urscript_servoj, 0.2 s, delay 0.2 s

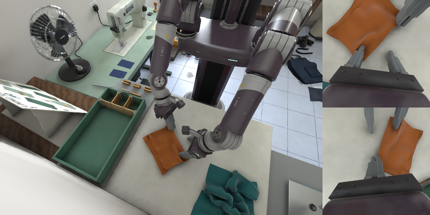R joints -2 16 68 60 -122 -26 -132, 524 -88 31, 32 39 -87, 95 -18 27, 1. L joints -9 55 31 42 -146 -53 -109, 583 4 20, 1 -45 -90, -99 12 -6, 67. Torso joints 706. Base. Camera 814 15 657, -49 -25 -84, -39 92 -4
servoj([-0.0380, 0.2734, 1.1903, 1.0535, -2.1281, -0.4573, -2.3009]) # right
rq_move(251) # right
servoj([-0.1632, 0.9574, 0.5325, 0.7344, -2.5569, -0.9182, -1.9022]) # left
rq_move(74) # left
set_torso([0.706])
set_base([0.000, 0.000, 0.0000])

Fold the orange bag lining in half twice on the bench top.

servoj([-0.0379, 0.2729, 1.1911, 1.0534, -2.1277, -0.4572, -2.3020]) # right
rq_move(255) # right
servoj([-0.1605, 1.0417, 0.4599, 0.6676, -2.5810, -0.9763, -1.8615]) # left
rq_move(33) # left
set_base([0.000, 0.000, -0.0001])
